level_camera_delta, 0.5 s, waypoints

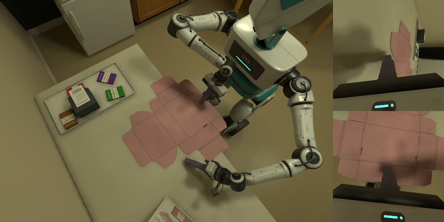R 211 988 467, -31 93 -22, -57 0 82, 0. L 119 1004 146, -72 56 41, -49 -83 28, 0. Base. Camera 1808, 1 92 38, 100 -1 0

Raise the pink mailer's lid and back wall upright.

R504544499500499500501 L494504506502500503500 B500500500
